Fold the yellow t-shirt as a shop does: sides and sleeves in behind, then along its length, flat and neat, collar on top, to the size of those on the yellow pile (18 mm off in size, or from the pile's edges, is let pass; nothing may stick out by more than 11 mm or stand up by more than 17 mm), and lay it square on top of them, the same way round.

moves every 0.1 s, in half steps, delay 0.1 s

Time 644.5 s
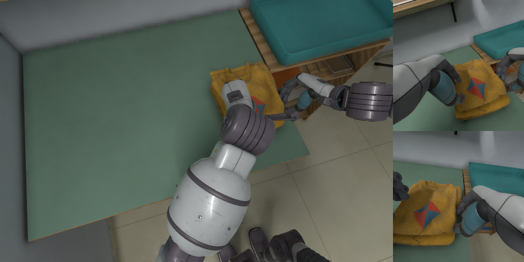C568 R573664344462592496498504600030t522533653i530583655m506583654e706594297 L533652332526595517533508406034t521470654i530416655m506415655e478644203

L508504477506500511500t500499500i500499500
L510504476507500510500
L510508476507500510500e499500473
L508512477506500511500
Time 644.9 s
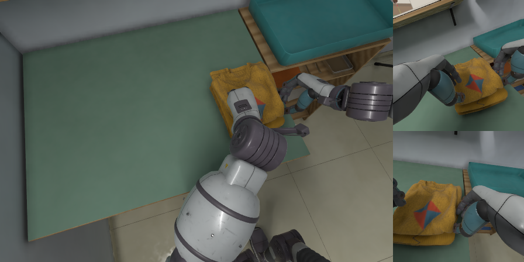C568 R573664344462592496498504600030t522533653i530583655m506583654e706594297 L535652328519596522532515407032t522468653i530415655m506416655e479644197

Rt499500500 L507510483505500509500
L505510488505500509500
L504512491504500507500
L502512495503500505500
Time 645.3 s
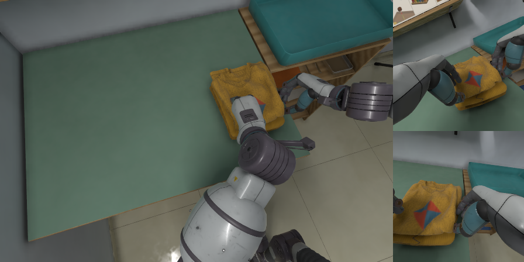C568 R573664344462592496498504600030t521533653i530583655m506583654e706594297 L536655324511596526531522407032t522468654i530415655m506416655e480644191

Rt501500500 L500512500
L500514500
L500516500
L500516500
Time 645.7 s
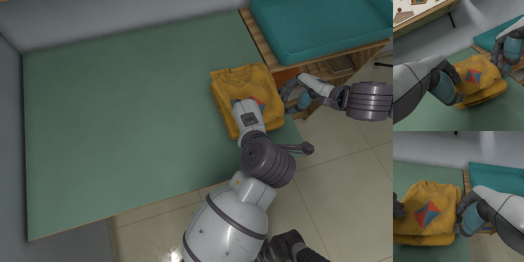C568 R573664344462592496498504600030t521533653i530583655m506583654e706594297 L536658324510596527530523407032t522468654i530415655m506416655e480645190

L500514500
L500512500
L500512500
L500510500
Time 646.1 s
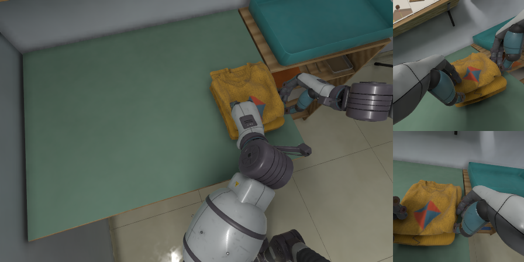C568 R573664344462592496498504600030t521533653i530583655m506583654e706594297 L536661324510596527530523407032t522468654i530415655m506416655e480645189

L500506500
hold
hold
L500502500
L501504502
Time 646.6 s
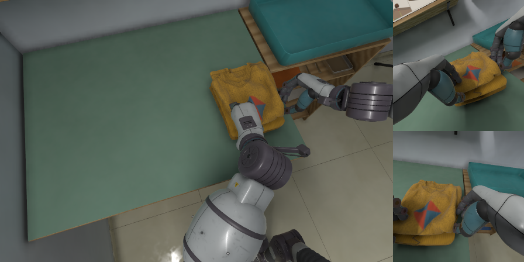C568 R573664344462592496498504600030t521533653i530583655m506583654e706594297 L536662324510596527530523407032t522468654i530415655m506416655e481645188

Rt500500501 L499506503
L498508501
L500508500
L500506500
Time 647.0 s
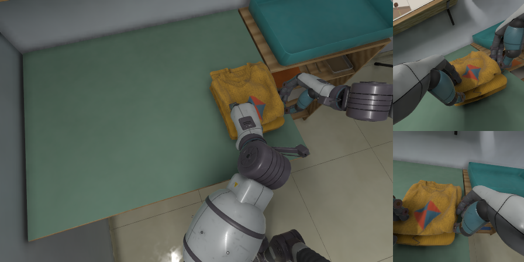C568 R573664344462592496498504600029t521533654i530583655m506583654e706594297 L536663324510596527530523408032t522468654i530415655m506416655e481645188

L500504500
hold
Rt499499499 Lm500499500
hold
Lt500497500i500502500m500502500
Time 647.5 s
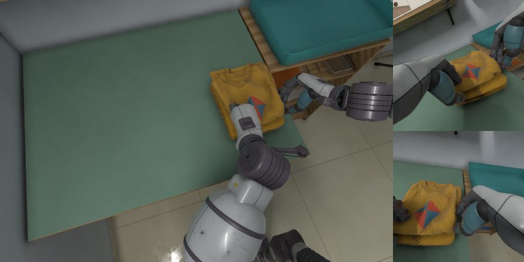C568 R573664344462592496498504600030t521533653i530583655m506583654e706594297 L536664324510596527530523408032t522468654i530415655m506416654e481645188

Lt500494500i500506500m500505500
Rt501500500
Lt500495500i500506500m500505500
Ri500501500 Lt500495500i500506500m500505500
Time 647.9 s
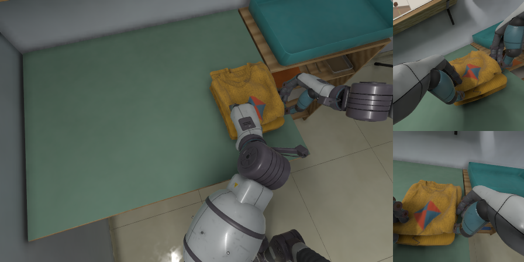C568 R573664344462592496498504600030t521532653i530583655m506583654e706594297 L536664324510596527530523408021t522462654i530421655m506420655e481645188

Lt500495500i500506500m500505500
Lt500495500i500506500m500506500
Rt500501500 Lt499495500i500507500m500506500
Lt499494499i500507499m500506499
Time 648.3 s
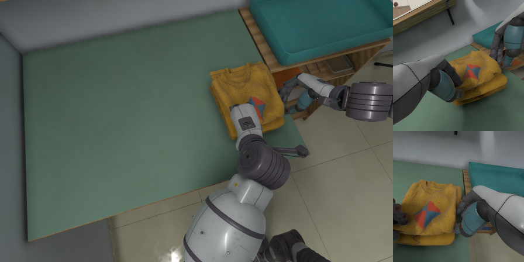C568 R573664344462592496498504600030t521532653i530583655m506583654e706594297 L536664324510596527530523408012t522458654i530427655m506424655e481645188

Lt500494499i500508499m500507499
Lt500494499i500508499m500507499
Lm500502499
Lt500498499m500503499
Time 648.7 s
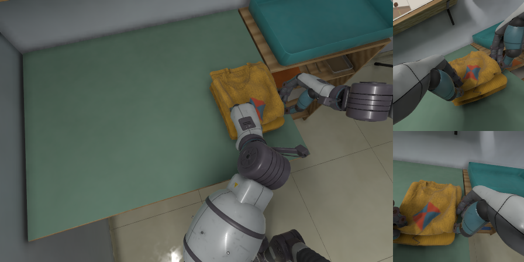C568 R573664344462592496498504600030t521533653i530584655m506583654e706594297 L536663324510596527530523408004t522456654i530433656m506428656e481645188

Lt501488496i499509496m500506497
Lt502478492i499515494m501510496
Lt503471489i499519492m501511495
hold
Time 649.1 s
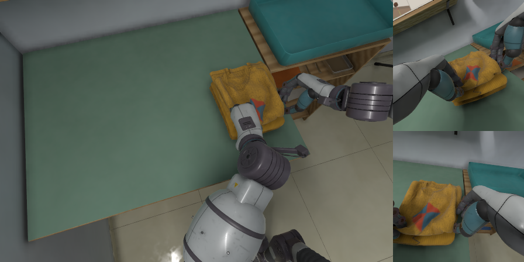C568 R573664344462592496498504600030t521533653i530584655m506583654e706594297 L536663324510596527530523408000t522454653i531434655m506432654e481645188

Rt500499501
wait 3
Rt500499500
L501502497
hold
hold
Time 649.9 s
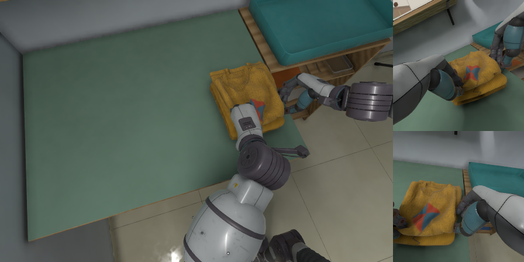C568 R573664344462592496498504600030t521532653i530584655m506583654e706594297 L536664324510596527530523408000t523453653i532434655m506432654e481645187

hold
Rt500500499
hold
hold
hold
Ri500499500
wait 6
L500500500
L499498498
L499496498
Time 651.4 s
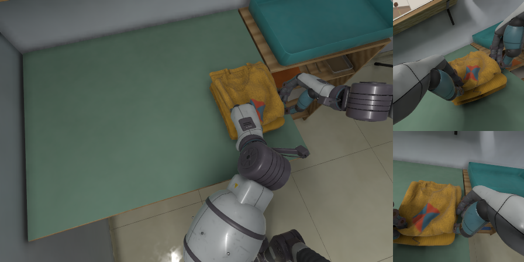C568 R573664344462592496498504600030t521533653i530583655m506583654e706594297 L536663324510596527530523408000t523453653i532434655m506432654e481645188

Rt500500501 L499494498
L499494498
Ri500501500 L496496497
L496498497
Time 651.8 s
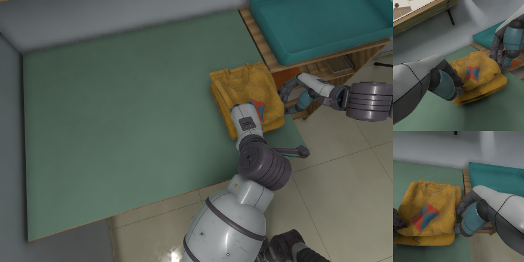C568 R573664344462592496498504600030t521533653i530583655m506583654e706594297 L536662323510596527531523408000t523453653i532434655m506433654e481645187

L495500496
L494500494
L493500495
Rt500500499 L492500493
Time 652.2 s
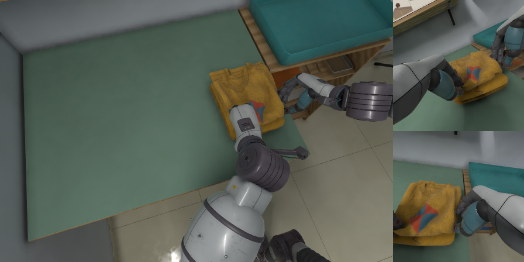C568 R573664344462592496498504600030t521533654i530583655m506583654e706594297 L534662322510596527530523408000t523453653i532434655m506433653e479644186

L492500493m500507497e485492492
L490500494
L490500494
L492502493
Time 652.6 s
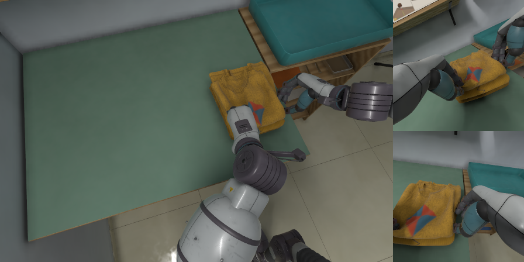C568 R573664345462592496498504600030t521533653i530583655m506583654e706594297 L532662321510596527530523408000t523453653i532434655m506433654e477642185

L493500495
Ri500499500
Rt500503500i500497500m500499500
Rt501505499i500496499
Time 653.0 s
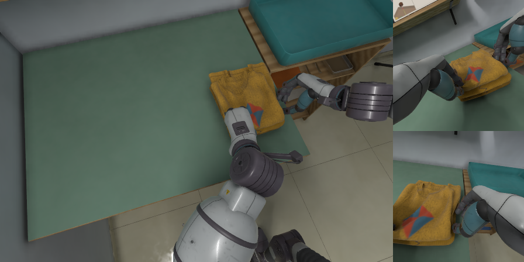C568 R573664344462592496498504600030t521533653i530583655m506583654e706594297 L531662320510596527530523407000t523453653i532434655m506433654e476642184

Rt500500501i500501500m500500501
Rm500501500
hold
Rt500498500
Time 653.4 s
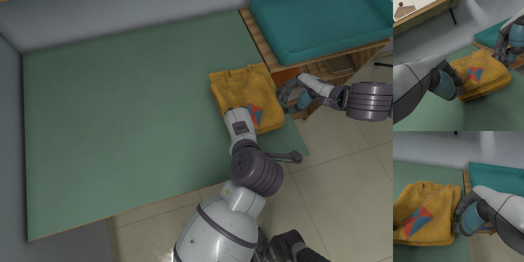C568 R573664344462592496498504600029t521534653i530583655m506583654e706594297 L531662320510596527530523407000t523453653i532434655m506433654e476642184

hold
R502500499 Lt502475490i497517492m501506497
R504500500 Lt500488495i498505497m500498499
R505500502 L500502500t499505499i499488500m500488500
R506500503 Lt500514500i500484499m500486500
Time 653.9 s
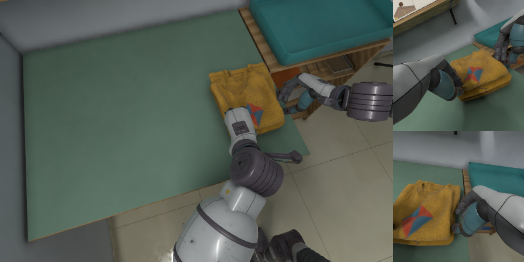C568 R574664345462592496498504600030t521532653i530583655m506583654e707593297 L531662320510596527530523407002t522453652i530431655m506429653e476642184

R509500504e506488503 L501502502t500517501i499484499m500486501
R512500505 Lt500512501m500493501
R512500505 Lt500504500i500497500
R511500503 L502502499
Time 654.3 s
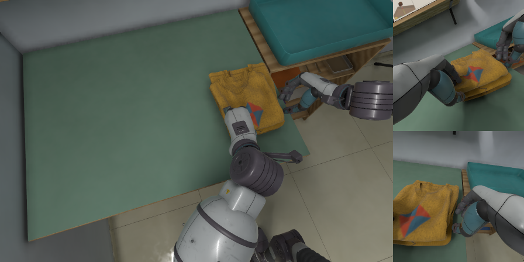C568 R576664346462592496498504600030t521532653i530583655m506583654e708591297 L531662321510596527530523407032t522468653i529416654m506416654e476642184

R510500502 Lt500499500
R510502502 L501502502
R509502504
R508500502
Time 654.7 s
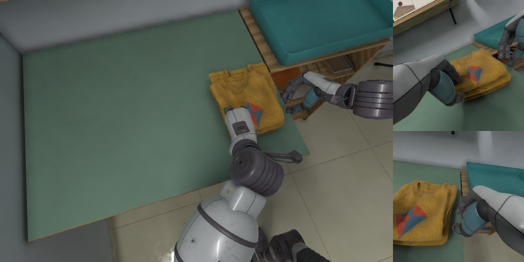C568 R578664346462592496498504600030t521532653i530583655m506583654e709590297 L531663321510596527530523407031t522468653i530416654m506416654e476642184

R505500502
R503500501
hold
hold
R501494502502498499500 L502498499
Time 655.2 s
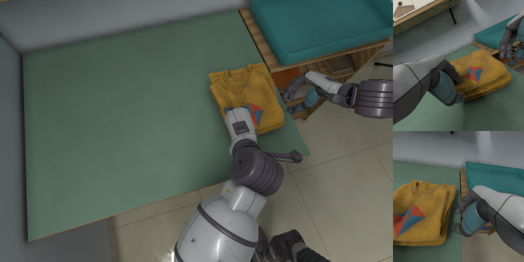C568 R579664346462592496498504600030t521532653i530583655m506583654e710589296 L531663321510596527530523407031t522467653i530416654m506416654e476642184

R504488503502496499500 L502492499
R505484502502494499500 L500488500
R504482503502494499500 L499488498
R504480503502494499500 L499486498
